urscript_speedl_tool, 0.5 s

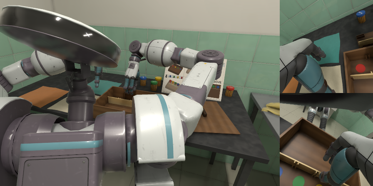R -34 429 938, -1 100 1, -36 0 -93, 34, tips 21 31 153, 30 85 155, 6 85 155. L -244 387 977, 0 100 0, 9 0 -100, 119, tips 22 14 152, 30 -130 154, 6 -130 154. Base. Camera 1334, 1 43 90, 100 -3 0

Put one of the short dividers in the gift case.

speedl(in_tool([0.000, -0.043, -0.018, 0.01, 0.01, 0.62]), a=5) # right
rq_move(182) # right
set_thumb([0.000, 0.000, 0.000]) # right
set_index([0.000, 0.000, 0.000]) # right
set_middle([0.000, 0.000, 0.000]) # right
speedl(in_tool([0.000, 0.000, 0.000, 0.00, 0.00, 0.00]), a=5) # left
rq_move(0) # left
set_thumb([0.000, 0.000, 0.000]) # left
set_index([0.000, 0.000, 0.000]) # left
set_middle([0.000, 0.000, 0.000]) # left
set_base([0.000, 0.000, 0.000])
